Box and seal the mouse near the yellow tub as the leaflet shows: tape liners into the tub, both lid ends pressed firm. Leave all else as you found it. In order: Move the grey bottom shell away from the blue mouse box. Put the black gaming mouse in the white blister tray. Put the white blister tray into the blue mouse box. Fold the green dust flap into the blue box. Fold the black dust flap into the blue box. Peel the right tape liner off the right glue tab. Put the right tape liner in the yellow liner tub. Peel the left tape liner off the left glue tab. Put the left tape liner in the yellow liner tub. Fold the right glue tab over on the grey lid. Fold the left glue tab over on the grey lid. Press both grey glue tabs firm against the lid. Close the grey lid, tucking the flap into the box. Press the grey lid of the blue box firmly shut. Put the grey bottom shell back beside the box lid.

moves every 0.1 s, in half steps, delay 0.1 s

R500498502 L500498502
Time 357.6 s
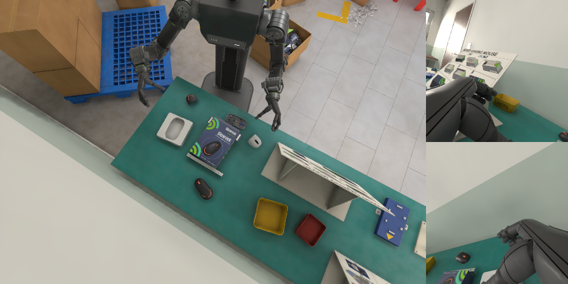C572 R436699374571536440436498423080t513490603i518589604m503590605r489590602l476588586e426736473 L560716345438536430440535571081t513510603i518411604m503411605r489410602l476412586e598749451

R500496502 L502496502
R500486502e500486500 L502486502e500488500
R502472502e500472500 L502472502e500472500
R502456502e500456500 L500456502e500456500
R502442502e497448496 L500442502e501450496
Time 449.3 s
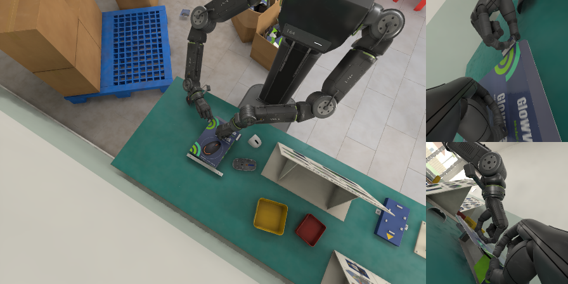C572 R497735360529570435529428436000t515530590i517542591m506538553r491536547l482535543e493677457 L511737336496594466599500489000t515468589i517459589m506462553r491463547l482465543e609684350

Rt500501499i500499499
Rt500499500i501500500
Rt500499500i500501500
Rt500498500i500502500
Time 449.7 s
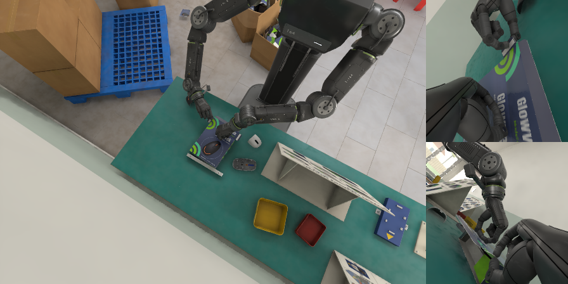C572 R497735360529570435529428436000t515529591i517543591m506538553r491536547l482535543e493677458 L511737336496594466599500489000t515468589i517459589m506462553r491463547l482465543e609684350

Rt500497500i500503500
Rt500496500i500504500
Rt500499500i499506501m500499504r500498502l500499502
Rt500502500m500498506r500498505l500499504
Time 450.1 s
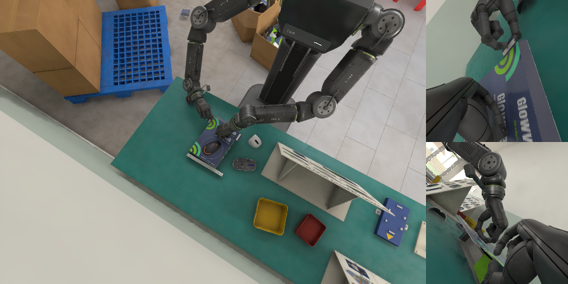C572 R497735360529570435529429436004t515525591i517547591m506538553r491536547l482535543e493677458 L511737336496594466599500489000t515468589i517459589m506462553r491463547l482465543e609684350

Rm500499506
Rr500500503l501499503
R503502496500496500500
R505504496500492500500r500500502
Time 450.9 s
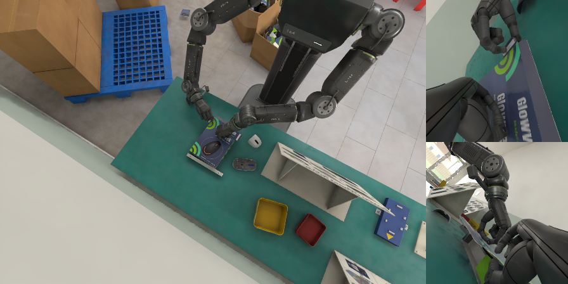C572 R498736359533570437533429438003t515528591i516550592m506537561r491534554l482533548e493677455 L511737336496594466599500489000t515468589i517459589m506462553r491463547l482465543e609684350

R501492497500484500500r500500501
R497490499500486500500
hold
hold
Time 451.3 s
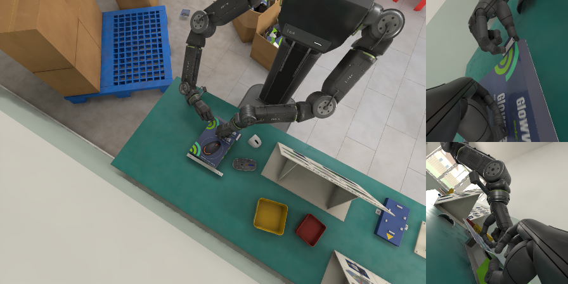C572 R498735358539570440538428442003t515527591i516550592m506537561r491534555l482533549e493677451 L511737336496594466599500489000t515468589i517459589m506462553r491463547l482465543e609684350

R500498500503498501500
Rt500501499
hold
R502500499500500500500
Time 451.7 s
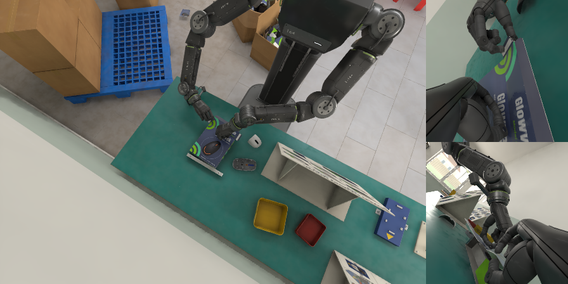C572 R498734359539571441539429441003t515528590i516550592m506537561r491534555l482533549e492676450 L511737336496594466599500489000t515468589i517459589m506462553r491463547l482465543e609684350

hold
hold
Rt499500500i500495500m499500502r500500501l500500501
Rt500499500
Ri500495500
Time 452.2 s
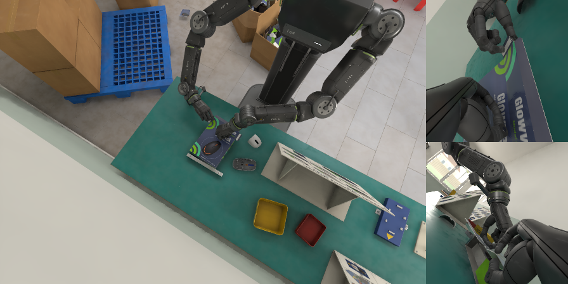C572 R498735358540570441539429442003t514528590i516549592m505537561r491534555l482533549e492676450 L511737336496594466599500489000t515468589i517459589m506462553r491463547l482465543e609684350

Ri500495499
Rt500504499i500498498m500500499
Rt501508497i501495496m500500498r500500498l501500498
Rt501512495i502492495m500500497
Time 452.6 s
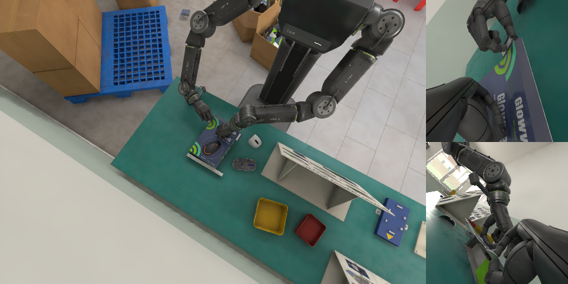C572 R498735358540570441539429442000t515527590i516544591m505536562r491534555l482533550e492676450 L511737336496594466599500489000t515468589i517459589m506462553r491463547l482465543e609684350

Rt501511495m500500497r500500497
Ri502492496m500500497l501500498
Rm500500497r500500498
Ri502492495r500500498l501500498
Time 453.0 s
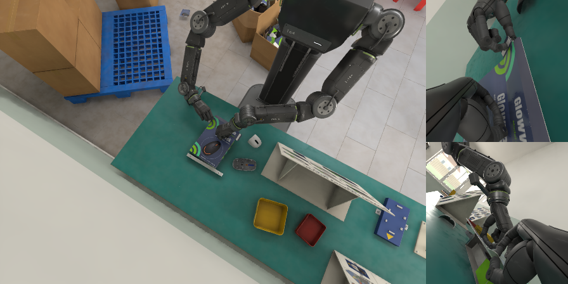C572 R498735359540570441539429442000t515531590i516542590m505537558r491534552l483533547e492676450 L511737336496594466599500489000t515468589i517459589m506462553r491463547l482465543e609684350

Rm500500497r500500498l500500498
hold
Rm500500498r500500498l500500498
hold
Rm500501498r500501498l500501499
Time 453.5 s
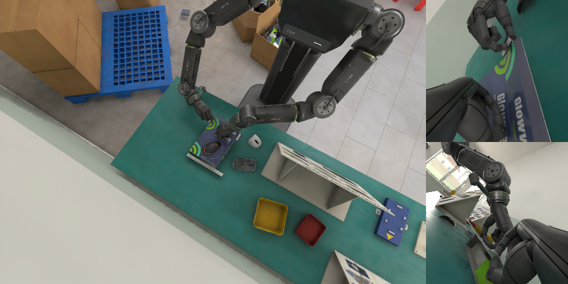C572 R498735359540570441539429442000t515531590i516542590m505537554r492534549l482533544e492676450 L511737336496594466599500489000t515468589i517459589m506462553r491463547l482465543e609684350

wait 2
R504498503
R505496506
R507494510
R508494512
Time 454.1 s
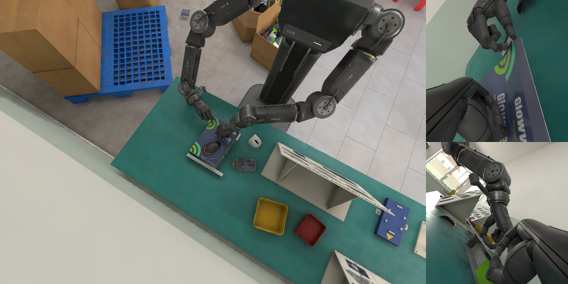C572 R498734359539570441539429442000t515531590i516542590m505538553r492534548l482534544e492676450 L511737336496594466599500489000t515468589i517460589m506462553r491463547l482465543e609684350

R510494511
hold
R504496505
hold
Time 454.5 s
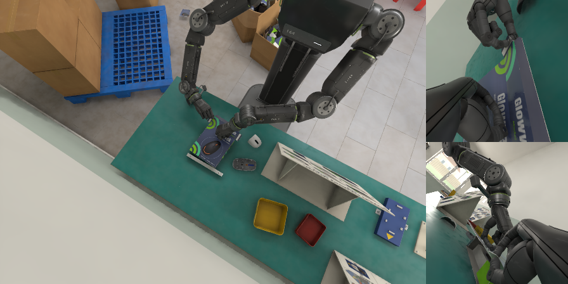C572 R499734360539570441539429442000t514530591i516542590m505538553r492534548l482534544e492675452 L511737336496594466599500489000t515468589i517460589m506462553r491463547l482465543e609684350

hold
Rt503516490i502488492r500501499l500501499
Rt504517489i503487491
R499498498t504519488i503486490
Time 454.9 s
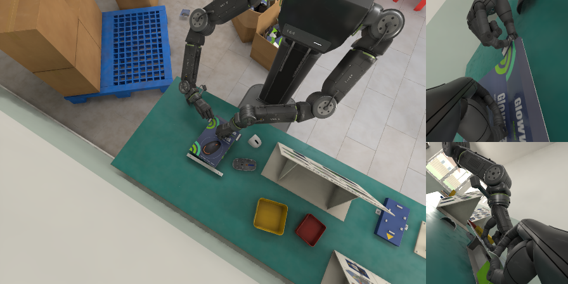C572 R499734360540570441539429442000t514530591i516542590m505538553r492535548l482534543e492675452 L511737336496594466599500489000t515468589i517460589m506462553r491463547l482465543e609684350

R497498495r500501499
R496498491
R495500489
R494502487t503519487i503486490
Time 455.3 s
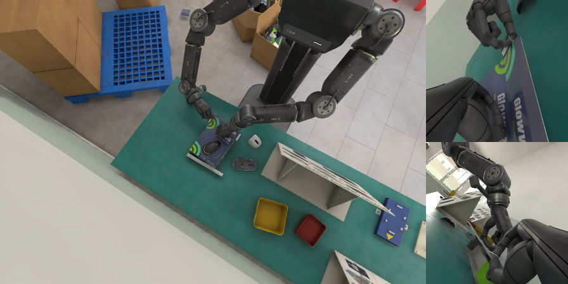C572 R499734360540570441539429442000t515531591i516542590m505538553r492536547l482535543e492676452 L511737336496594466599500489000t515468589i517459589m506462553r491463547l482465543e609684350

R493502486
R494502487
hold
hold
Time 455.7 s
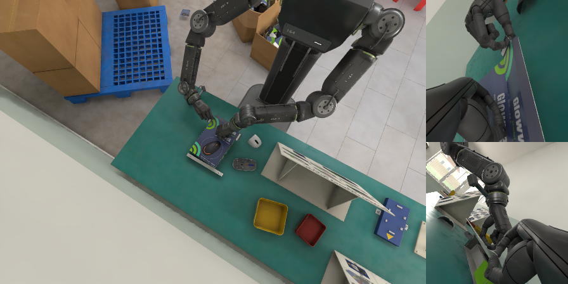C572 R498734359540570441539429442000t517531591i517541589m505538553r492536547l482535543e492676450 L511737336496594466599500489000t515468589i517459589m506462553r491463547l482465543e609684350

hold
R494504496
R487504502
R483504506
R478504510
